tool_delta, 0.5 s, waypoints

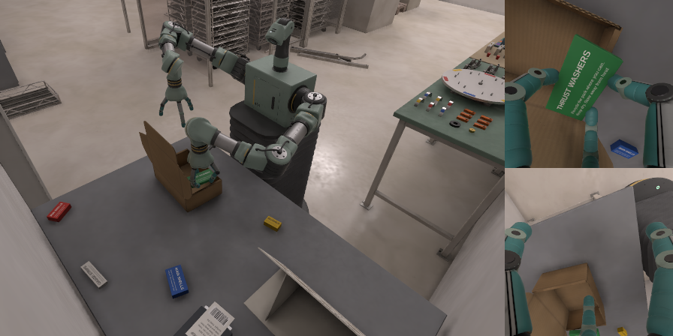R -297 798 1234, 0 100 0, 100 0 -10, 142, tips 0 -82 146, 71 41 147, -70 41 147. L -151 854 876, 0 100 1, 100 0 2, 61, tips 0 34 145, 42 -24 146, -30 -13 145. Base. Camera 976, 3 67 74, 100 -5 0

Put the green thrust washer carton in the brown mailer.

R500500500t500501501i500500500m500500500 L528449580501500480485t500494498i482512497m510497498 B500500500
